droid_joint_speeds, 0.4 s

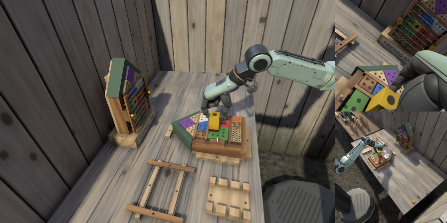R joints -41 6 104 -9 -74 13, 493 339 151, 0 -1 -100, 89 46 -1, 18, tips 20 31 148, 20 82 150, 8 54 75, -13 51 67. Torso joints 831. Base. Camera 168 874 637, 60 -53 -59, -71 -70 -10

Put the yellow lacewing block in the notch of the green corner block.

[-0.02, 0.00, -0.03, -0.01, 0.02, 0.02, 0.97, 0.000, 0.000, 0.000, 0.000, 0.000, 0.000, 0.000, 0.000, 0.000, 0.000, 0.000, 0.000, 0.000, 0.000, 0.000, 0.000]
